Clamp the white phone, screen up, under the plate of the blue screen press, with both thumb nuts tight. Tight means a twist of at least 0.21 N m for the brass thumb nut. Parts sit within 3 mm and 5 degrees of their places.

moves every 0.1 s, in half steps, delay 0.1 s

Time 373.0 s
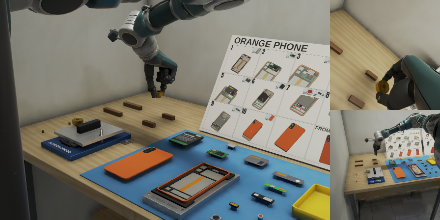C518 R492578522501600500558499581011t515529624i515566626m507545563r490542556l478542550e527497441

R428502411498460499500
R428502409498460499500
R426502410498460499500
R428504411498462499500e509496488
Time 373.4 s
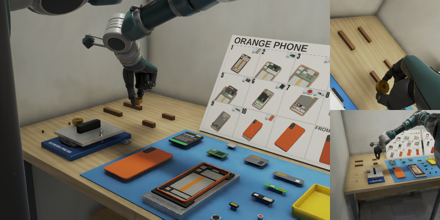C518 R478578504502600500534500594011t515529624i515566626m507545563r490542556l478542550e530492437

R428510416498462499500
R434516429497466501500
R443524443497472501500
R456526459498480499500
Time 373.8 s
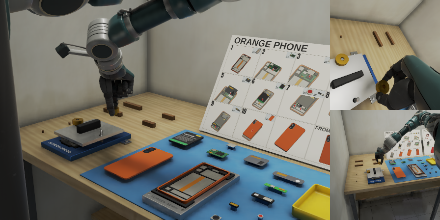C518 R464580487502600499508501600011t515529624i515566626m507545563r490542556l478542550e531493436

R466522472500486500500
R482512484
R492504493499498502500
R499498497
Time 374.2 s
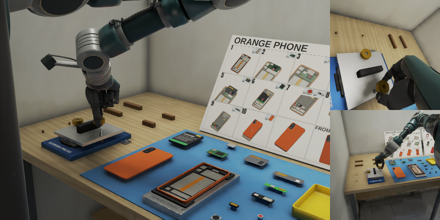C518 R457584481502600499497501600011t515529624i515566626m507545563r490542556l478542550e529496439

hold
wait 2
R501498498
R500500500
R500500500
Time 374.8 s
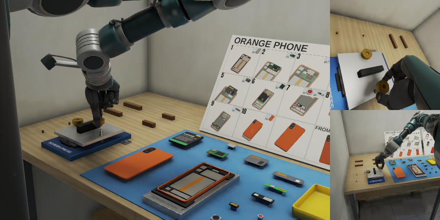C518 R457584481501600499497502600011t515529624i515566626m507545563r490542556l478542550e529496439

hold
hold
R502500494
R505502493499500502500
R505502493500500504500
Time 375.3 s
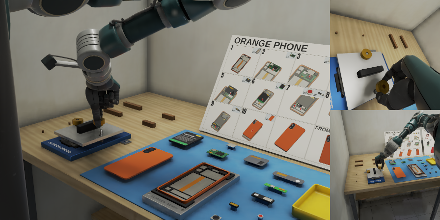C518 R457584482501600499498501600011t515529624i515566626m507545563r490542556l478542550e529496439

R504502495500500504500
hold
hold
R499498497
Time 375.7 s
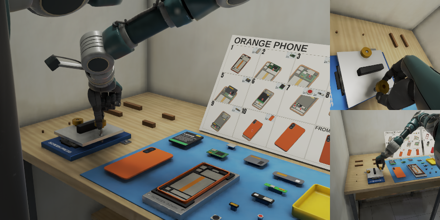C518 R458585481499600498497502600011t515529624i515566626m507545563r490542556l478542550e530495438

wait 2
R500502496
R498506495
R497510497
R499510497
R499512497
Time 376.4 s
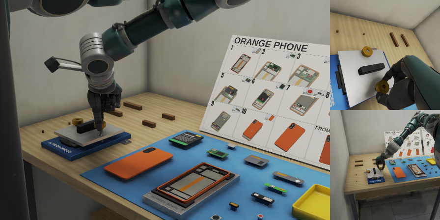C518 R458586481499600498497502600011t515529624i515566626m507545563r490542556l478542550e529495438

R499498497
hold
R501498498
hold
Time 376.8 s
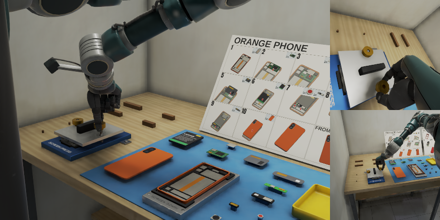C518 R457586481499600498497502600011t515529624i515566625m507545563r490542556l478542550e529495438

hold
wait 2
R501498498
R503500499
R503502499
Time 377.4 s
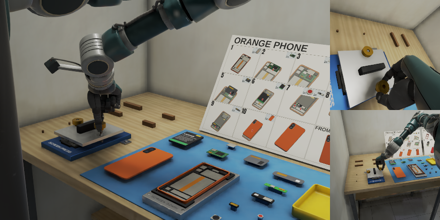C518 R458586481499600498497502600011t515529624i515566625m507545563r490542556l478542550e529495438

R501508498
R501512498
R501498498
hold
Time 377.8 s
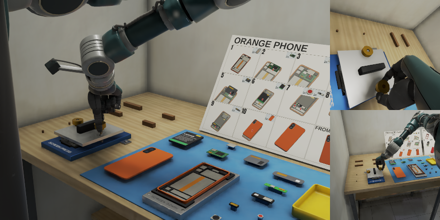C518 R458587481499600499497501600011t515529624i515566625m507545563r490542556l478542550e529495438

hold
hold
hold
hold
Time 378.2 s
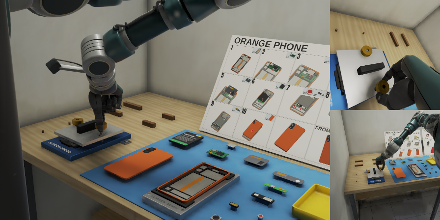C518 R458587481499600498498502600011t515529624i515566625m507545563r490542556l478542550e529495438

Rt503518495r499501500
hold
R499500497499500502500
R499502497
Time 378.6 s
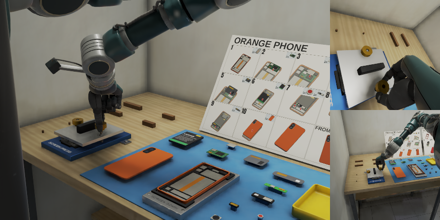C518 R458587481499600498497502600011t516529624i515566625m507545563r490543556l478542550e529495438

hold
R500502496
hold
R499502497
